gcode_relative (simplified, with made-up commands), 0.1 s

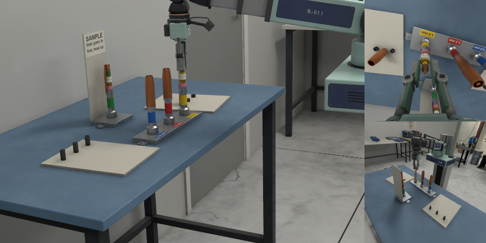R 605 167 1017, 0 0 -100, -28 96 0, 19. Camera -205 1782 1388, 43 -85 -29, -90 -44 -5

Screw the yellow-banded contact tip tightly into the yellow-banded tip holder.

G91 G1 X0.0 Y0.0 Z0.0 A0.0 B0.0 C0.0 S0.0
